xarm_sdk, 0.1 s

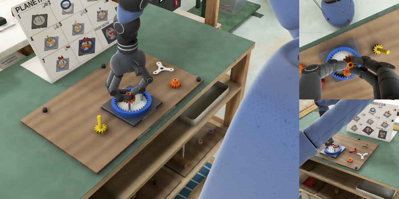R 588 -7 90, -1 3 -100, 34 94 3, 6, tips 0 -16 158, 15 13 160, -15 11 160. Camera -186 630 927, 55 -52 -65, -69 -72 -2
arm.set_servo_cartesian([588.3, -7.5, 89.6, 178.4, -0.9, 160.3])
arm.set_gripper_position(33)
arm.move_thumb(0.0, -16.2, 158.1)
arm.move_index(15.2, 13.4, 159.9)
arm.move_middle(-15.2, 10.9, 160.3)

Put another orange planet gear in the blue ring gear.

arm.set_servo_cartesian([588.5, -6.5, 80.5, 178.4, -0.8, 160.3])
arm.set_gripper_position(14)
arm.move_thumb(0.0, -14.5, 157.2)
arm.move_index(15.2, 11.8, 159.4)
arm.move_middle(-15.2, 10.1, 159.1)
